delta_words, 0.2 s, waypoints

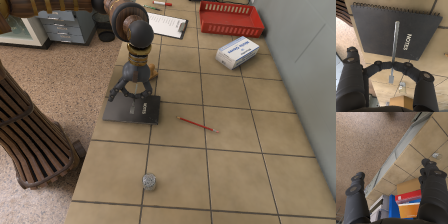R -344 262 9, 0 100 0, 79 0 61, 126, tips 0 -75 145, 23 74 147, 0 74 147, -23 74 147. L -85 543 449, -13 97 -23, 99 12 -3, 0, tips 0 12 129, 23 -84 143, 0 -6 131, -23 -79 145. Camera 636, 6 81 58, 100 -8 0

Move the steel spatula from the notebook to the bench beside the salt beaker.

R right 0 L left 2 down 1 near 15 tipnear 2 tipleft 2t500495497i500495497m500508495r500500500
